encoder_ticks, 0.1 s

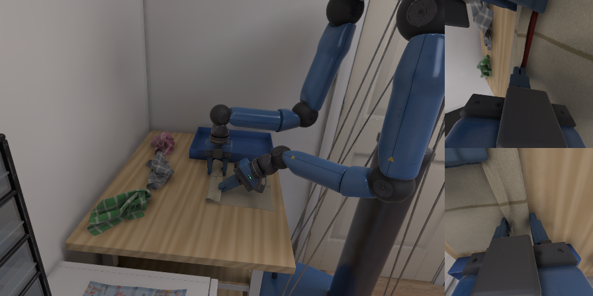R joints -13 5 92 0 -97 -72, 460 -127 15, 0 1 -100, 100 -9 0, 46. L joints -49 -12 95 -46 -50 -28, 439 -8 25, 79 -8 -60, -60 6 -80, 2. Torso joints 780. Base. Camera 480 828 583, -3 -90 -44, -100 0 6
1901,2107,3095,2052,943,1231,46,1495,1915,3134,1530,1482,1733,2,780,0,0,2048

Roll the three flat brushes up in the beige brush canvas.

1901,2107,3096,2052,942,1231,43,1495,1915,3134,1529,1483,1734,0,780,0,0,2048
